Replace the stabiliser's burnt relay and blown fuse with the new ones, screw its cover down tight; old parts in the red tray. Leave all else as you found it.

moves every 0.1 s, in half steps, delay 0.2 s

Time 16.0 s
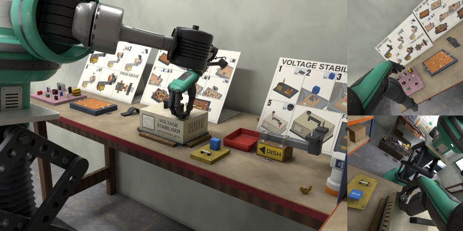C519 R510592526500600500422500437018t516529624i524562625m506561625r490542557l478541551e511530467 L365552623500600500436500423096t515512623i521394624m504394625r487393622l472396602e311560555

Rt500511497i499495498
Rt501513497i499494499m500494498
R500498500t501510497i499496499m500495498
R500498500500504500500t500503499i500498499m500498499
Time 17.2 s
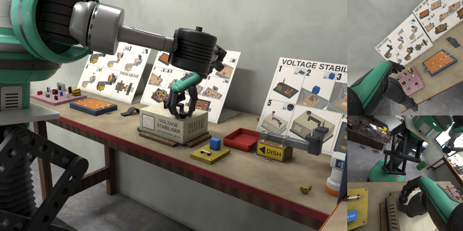C519 R510592526500600499401500489028t515524624i524568625m506567626r490542557l478542551e512531458 L365552623500600500436500423096t515512623i521394624m504394625r487393622l472396602e311560555

R499498498503618500500r500500503l501498506
R499500498503618500500r500500502e485470400
R499498498502614499500r500500502
R499498498502602499500r500500502l500500502
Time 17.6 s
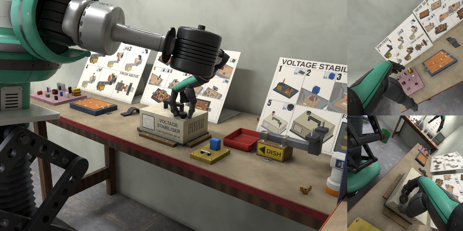C519 R510592526500600498425501566032t515523624i524570625m506570626r490540562l479539557e512528437 L365552623500600500436500423096t515512623i521394624m504394625r487393622l472396602e311560555

R497500500503590500500r500500502
R498500501504584499500r500500502
R497500500502580499500r500500502
R496498501502580499500
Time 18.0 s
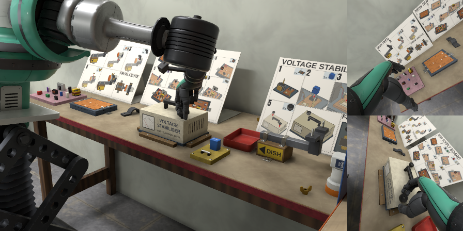C519 R510592526500600499485501599032t515523624i524570625m506570626r490540564l478539559e509523423 L365552623500600500436500423096t515512623i521394624m504394625r487393622l472396602e311560555

R498498501502584499500
R500498503502594499500
R501498502502604499500
R500498503502610499500
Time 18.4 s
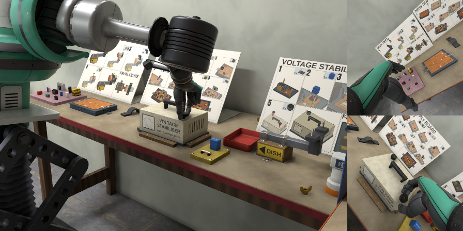C519 R510592526499600499542501591032t515523624i524570625m506570626r490540566l478539559e508523421 L365552623500600500436500423096t515512623i521394624m504394625r487393622l472396602e311560555

R500500503500612500500e516546587
R500498503499594498500
R500498500496570498500
R499500498497538500500
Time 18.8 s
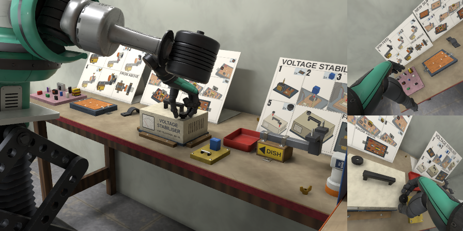C519 R510592526499600501593501537032t515523624i524570625m506570626r490540566l478539559e511530433 L365552623500600500436500423096t515512623i521394624m504394625r487393622l472396602e311560555

R499500498497516500500
R499500498
hold
Rt500502500i500497500m500497500
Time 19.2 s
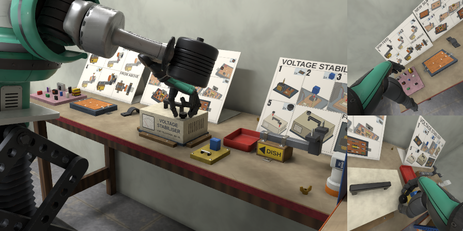C519 R510592526500600500599500513032t515523624i524570625m506570626r490540566l478539559e511535442 L365552623500600500436500423096t515512623i521394624m504394625r487393622l472396602e311560555

R500500500500496500500t500505500i500495500m500494500
R500500500500494500500
R499500498500492500500t500504500i500495500m500494500
R499498498500488500500t500504500i500495500m500494500
R500498500500478500500t500504500i500495500m500497500
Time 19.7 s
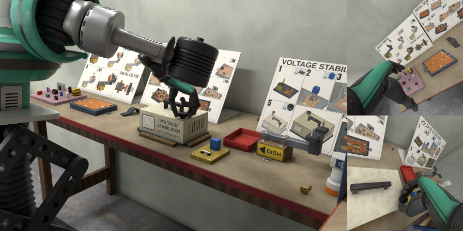C519 R510592526500600500599500515024t515527624i524566625m506565626r490540566l478539559e511535442 L365552623500600500436500423096t515512623i521394624m504394625r487393622l472396602e311560555

R500500500500462500500t500501500i499499500m500498499
R500500500500430500500t500506498i499498499m500496498r500500499l501500499
R499500498500402500500t501512497i499496498m500494497r500500497l501500497
R499500498500390500500t501515496i499494498m500493497
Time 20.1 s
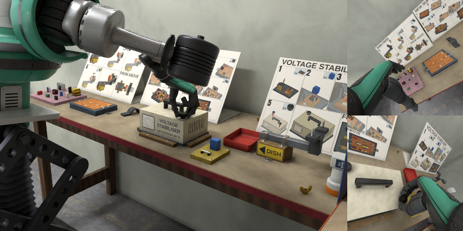C519 R510592526500600499595500531020t515528625i524563626m506563626r490540566l478539559e511533437 L365552623500600500436500423096t515512623i521394624m504394625r487393622l472396602e311560555

R499500498498390501500t500514496m500493497r500500497
R499500498501400502500i499492498m500492497r500500497l501501497
R499500498501410502500m500491497
R499500498501416502500r500500497
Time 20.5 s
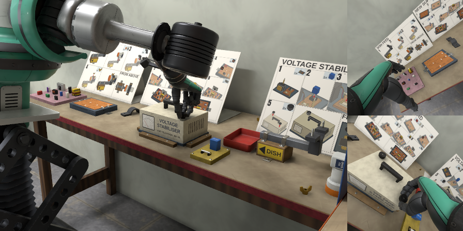C519 R510592526500600498551502586018t516530624i524563625m506563626r490540563l479539557e509525423 L365552623500600500436500423096t515512623i521394624m504394625r487393622l472396602e311560555

R500500500501418502500r500500497l500500498
R500500500501418502500e510500520
R499500498500416500500
R500500500498404501500i498494498r499501498l500501498
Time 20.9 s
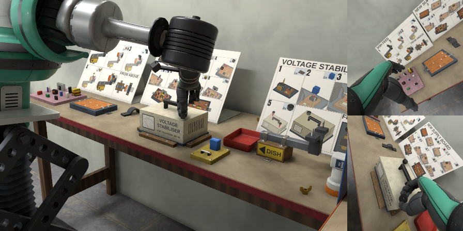C519 R510592526500600499493501600018t515530624i524562625m506563626r491540560l479540554e508523422 L365552623500600500436500423096t515512623i521394624m504394625r487393622l472396602e311560555

R500500500498390501500
R499500498501382502500
R499500498501382502500r500502499l500501499
R500500500498382501500e508514607
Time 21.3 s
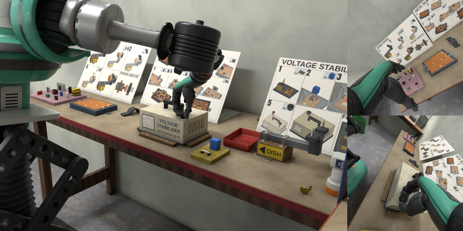C519 R510592526500600499433501574018t515529624i524562625m506562626r490540557l479541552e511526432 L365552623500600500436500423096t515512623i521394624m504394625r487393622l472396602e311560555

R500500500497380500500
R500500500499380498500
R500500500499386498500
R500500500499406498500e490492569
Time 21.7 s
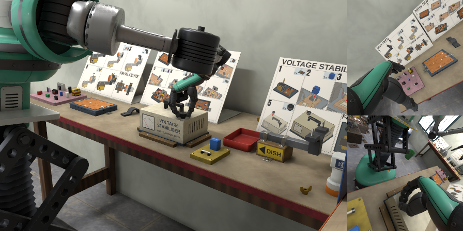C519 R510592526499600500400499499018t515529624i523562625m506562626r490542556l478541551e513530453 L365552623500600500436500423096t515512623i521394624m504394625r487393622l472396602e311560555

R500498500499430498500
R500498500499460498500
R500500500
hold
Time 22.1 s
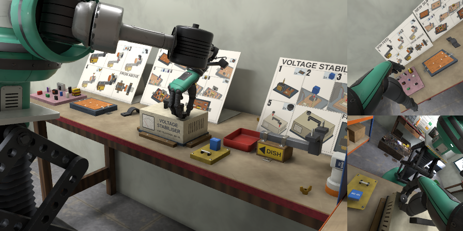C519 R510591526499600500422499437018t516529624i523562625m506562626r490542556l478541551e511529467 L365552623500600500436500423096t515512623i521394624m504394625r487393622l472396602e311559555

hold
R500500500500504497500t499507498i500497499m500497498
R500500500502510499500t501500500i500499500m500499500
R500500500500528500500t500499500i500501500m500501500
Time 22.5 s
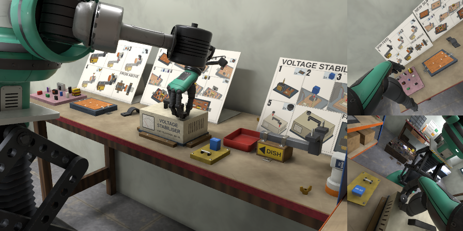C519 R510591526499600499426499432018t516529624i523562625m506562626r490542556l478541551e511529468 L365552623500600500436500423096t515512623i521394624m504394625r487393622l472396602e311560555

R500500500500548500500t500498500i500502500m500501500
R500500500500578500500t500498500i500503500m500502500
R502500499500602500500t500497500i500503500m500503500e510498421
R500500497500614500500t500496500i500505500m500507500r500500503l500500502
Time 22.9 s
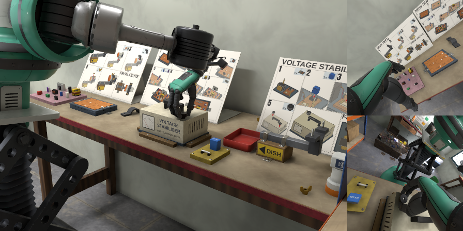C519 R510592526500600500412500452023t516526624i524564625m506564626r490542556l478542551e511530465 L365552623500600500436500423096t515512623i521394624m504394625r487393622l472396602e311560555

R500500497502618499500t500497500r500499504l500499503
R499500498503618500500t500499500m500504499r500497505l501498506
R500498497503618500500r500499506l500499503e491474391
R499498498503618500500t499501500
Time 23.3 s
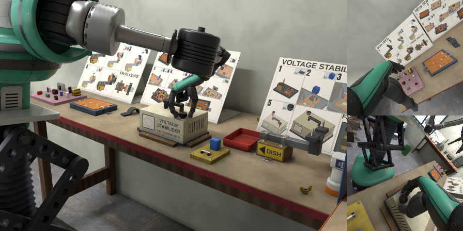C519 R510592526501600499405501530032t516523624i524569625m506570626r490541559l478541553e513530448 L365552623500600500436500423096t515512623i521394624m504394625r487393622l472396602e311560555

R500498500503614500500r500501503l500500502
R499500498503602500500r500500502
R499500498502590499500
R497500500502582499500l500500502
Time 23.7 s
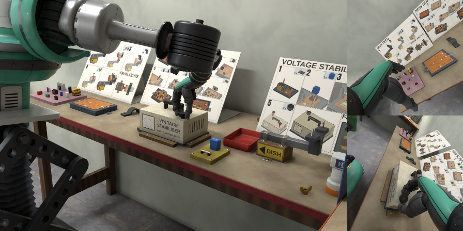C519 R510592526500600499456501590032t515524624i524570625m506571625r490541565l478540557e511525428 L365552623500600500436500423096t515512623i521394624m504394625r487393622l472396602e311560555

R498498501502580499500r500500501
R498498501502580499500
R498500501502584499500l501499501
R498500501502594499500
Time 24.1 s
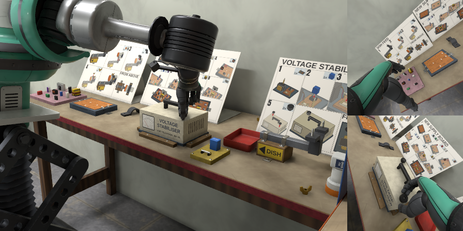C519 R510592526499600499513501599031t515524624i524570625m506571625r490540566l478540559e508522421 L365552623500600500436500423096t515512623i521394624m504394625r487393622l472396602e311560555

R501498502502604499500
R501498502502612499500
R500498503499612498500e516548587
R498498501499594498500
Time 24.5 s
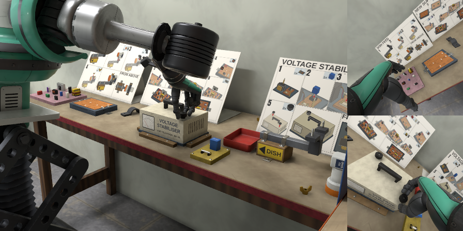C519 R510592526499600500572501569031t515524624i524570625m506571625r490540566l479539560e509526425 L365552623500600500436500423096t515512623i521394624m504394625r487393622l472396602e311560555

R498498501499570498500
R499500498497540500500
hold
hold
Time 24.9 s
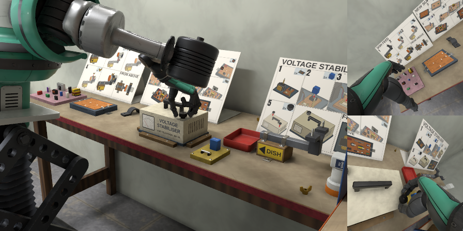C519 R510592526500600501599500516031t515524624i524570625m506571625r490540566l479539560e511534439 L365552623500600500436500423096t515512623i521394624m504394625r487393622l472396602e311560555

hold
R500500500499498498500t500505500i500495500m500496500
R500500500500494500500
R500500500500492500500i500495500m500496500
R499498498500488500500t500504500i500495500m500496500
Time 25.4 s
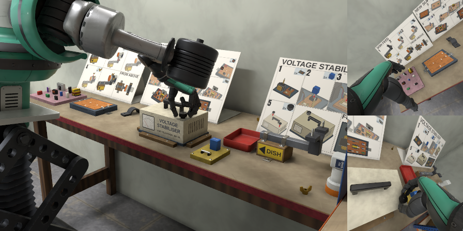C519 R510592526500600500599500514030t515525624i524569625m506570625r490540566l479539560e511535442 L365552623500600500436500423096t515512623i521394624m504394625r487393622l472396602e311560555

R499498498500478500500t500499500i500495500m500496500
R502500499500462500500i500497500m500496500
R502500499500430500500t500504499i499498499m500499499r500500499
R499500498500402500500t500512497i499497498m500499499r500500497l500501498
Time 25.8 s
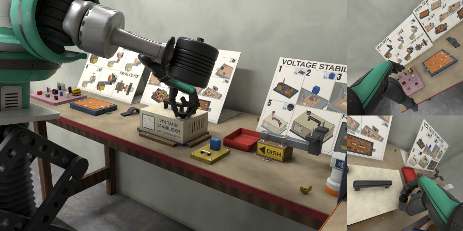C519 R510592526500600500597500523021t515528625i524564626m506565625r490540566l479539560e511534439 L365552623500600500436500423096t515512623i521394624m504394625r487393622l472396602e311560555

R499500498500390500500t501517495i499494498m500497498l501500497
R499500498500390500500t500515496m500496498r500500497
R502500499500398500500i499492498m500495498r500500497l501500497
R502500499501410502500t499512497m500494498r500500497
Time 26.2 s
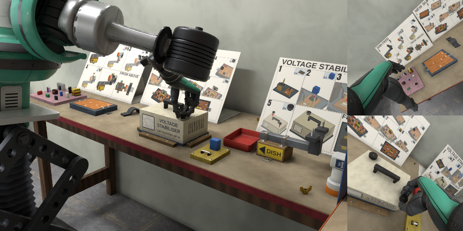C519 R510592526500600499567501574019t516530624i524563625m506565625r490540564l479539558e509527426 L365552623500600500436500423096t515512623i521394624m504394625r487393622l472396602e311560555

R502498499501416502500r500500497l500500498
R503500500501418502500r500500497l500500498
R503500500501418502500e510500525
R503500500501416502500i499493498r500501497l500501498
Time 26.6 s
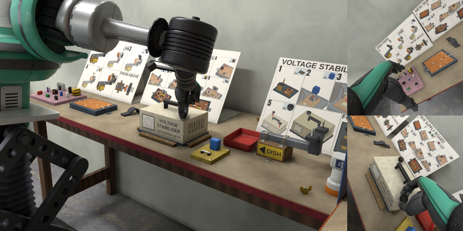C519 R510592526500600499507501600018t516530624i524563625m506565625r490540561l479539555e508523421 L365552623500600500436500423096t515512623i521394624m504394625r487393622l472396602e311560555

R501500502500404500500
R501500502498390501500
R500498500500382503500r499501499l500501499
R498498501500380503500
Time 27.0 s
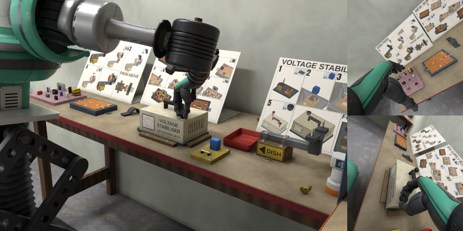C519 R510592526501600499449501586018t516530624i524563625m506564625r491541558l479540553e510525428 L365552623500600500436500423096t515512623i521394624m504394625r487393622l472396602e311560555

R498498501498380501500e508516607
R498498501498380501500r500501499l500501499
R498498501498380501500
R497498502497384500500e491498595
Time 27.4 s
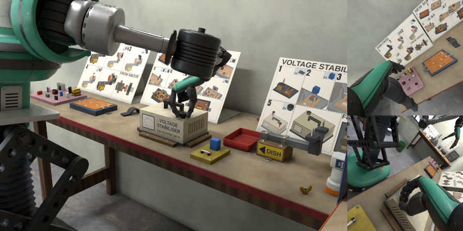C519 R510592526500600500402500521018t515530624i524562625m506564625r490542557l478541552e513530447 L365552623500600500436500423096t515512623i521394624m504394625r487393622l472396602e311560555

R497498502497404500500
R497498502497428500500
R497498500497460500500
hold
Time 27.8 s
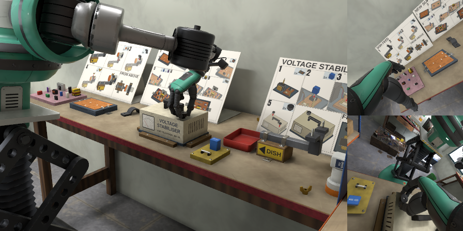C519 R510592526500600501416500446019t516530624i524562625m506564624r490542556l478542551e512530464 L365552623500600500436500423096t515512623i521394624m504394625r487393622l472396602e311560555

hold
R497498500500502500500t499511497i499496499m500497499r500501500
R497498500500510500500t500504499i500498500m500499500r500501500
R497500500500528500500t500499500i500501500m500501500r500499500
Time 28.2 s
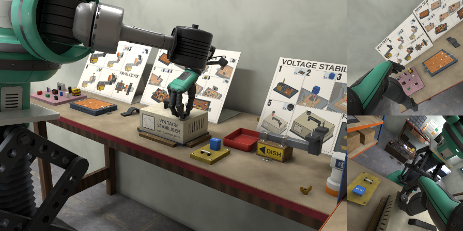C519 R510591526500600500426500432019t516529624i524562625m506564624r490542556l478542551e511530467 L365552623500600500436500423096t515512623i521394624m504394625r487393622l472396602e311560555

R497500500498548501500t500499500i500501500m500501500r500499500
R498500501500578500500t500498500i500502500m500502500e508500453
R500500500500602500500t500498500i500503500m500503500
R500498497500614500500t500496500i500506500m500504500r500500501l500499501
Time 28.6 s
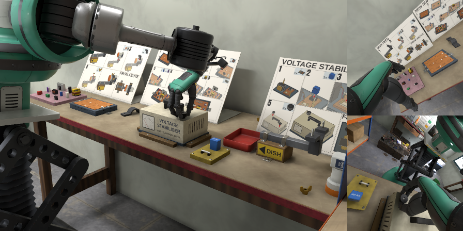C519 R510591526500600500415500447022t515527625i525564626m506565625r490542556l478542551e511531465 L365552623500600500436500423096t515512623i521394624m504394625r487393622l472396602e311560555

R502498496501616502500t500497500r500498503e503492394
R500498497503618500500i499503500r500499506l501498505
R502500499502618499500l501499504
R500498500502618499500r500500503l501498504
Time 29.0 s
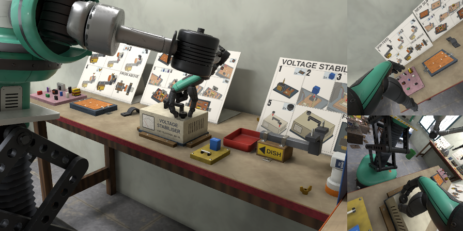C519 R510592526500600499402500520030t515524625i524569626m506569625r490541557l478541552e513530448 L365552623500600500436500423096t515512623i521394624m504394625r487393622l472396602e311560555

R499498498502616499500m500501501r500500502l501498503
R499498498503604500500r500500502l500499503
R497500500503590500500m500501500l500500502
R498500501502582499500r500500502
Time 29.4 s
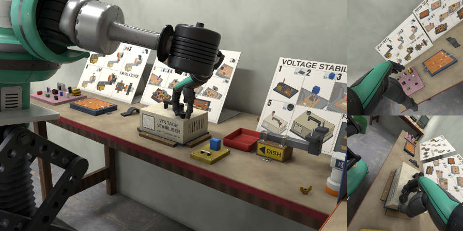C519 R510592526501600498448502586031t515523625i524570626m506569625r490540562l479539557e510526428 L365552623500600500436500423096t515512623i521394624m504394625r487393622l472396602e311560555

R498500501502580499500r500500502l500501501
R498498501502580499500
R498498501502584499500
R500498500502594499500
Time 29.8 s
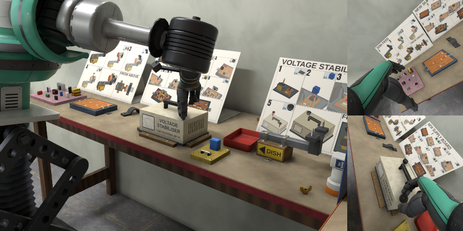C519 R510592526500600498506502600032t515523625i524570626m506570625r490541565l479539559e508523421 L365552623500600500436500423096t515512623i521394624m504394625r487393622l472396602e311560555

R501498502502604499500e513526545
R501498502500612497500
R501498502500612497500
R498500501499594498500
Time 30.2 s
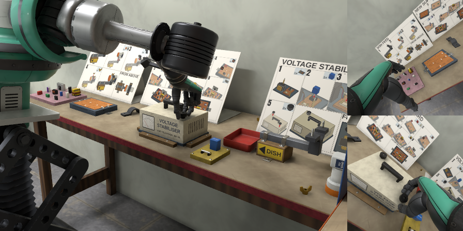C519 R510592526499600500565501576032t515523625i524570626m506570625r490541566l479539559e509526425 L365552623500600500436500423096t515512623i521394624m504394625r487393622l472396602e311560555

R500498500497570500500
R499498498497540500500
R499500498
hold
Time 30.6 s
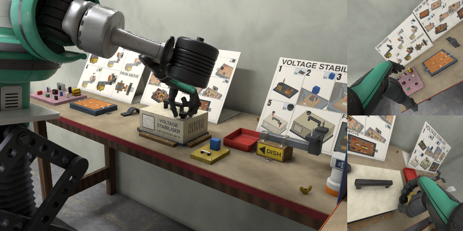C519 R510592526500600501598500520032t515523625i524570626m506570625r490541566l479539559e511535440 L365552623500600500436500423096t515512623i521394624m504394625r487393622l472396602e311560555

hold
R500500500500498500500t500503500i500497500m500498500
R500498500500494500500t500506500i500494500m500495500
R500498500500492500500
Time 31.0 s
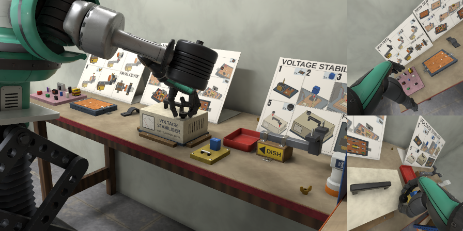C519 R510592526500600500599500514032t515523625i524570626m506570625r490541566l479539559e511536442 L365552623500600500436500423096t515512623i521394624m504394625r487393622l472396602e311560555

R500498500500488500500t500505500i500494500m500495500
R500500500500478500500t499500500i500494500m500495500
R502500499500462500500i500499499m500495500e501476467
R502500499498430501500t500506498i500497498m500499499
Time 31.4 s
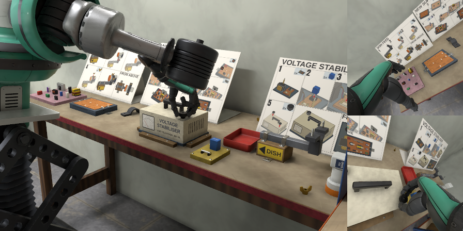C519 R510591526500600500598500521021t515528625i524564626m506565625r490541566l479539559e511535440 L365552623500600500436500423096t515512623i521394624m504394625r487393622l472396602e311560555

R499500498498402501500t501513496i499496498m500498498r500500497l500500498
R499500498500390500500t501517495i499493498m500497498l501500497
R499500498500390500500t501515496m500496498
R499500498501400502500i499492498m500495498r500500497l501501498
